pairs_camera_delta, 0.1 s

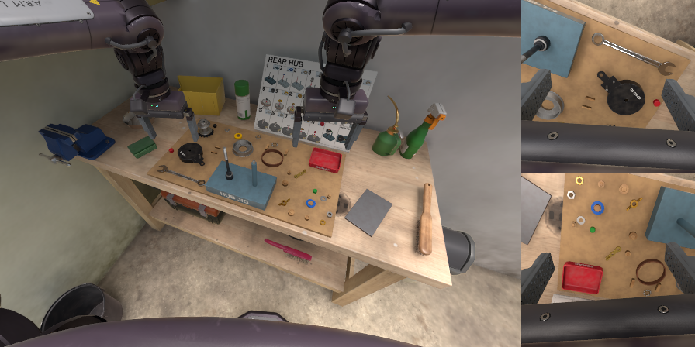R 141 -72 480, 0 63 78, -100 -6 5, 110. L -238 -105 572, 0 63 78, -100 -6 5, 110. Base. Camera 629, 0 -63 -77

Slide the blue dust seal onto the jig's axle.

R: position x=+1 y=-1 z=+4 rotation rx=-0.2 ry=+0.0 rz=+0.0 | L: position x=+0 y=-1 z=+3 rotation rx=-0.2 ry=+0.0 rz=+0.0 | base forward=+24 left=+14 turn_left=-2.9
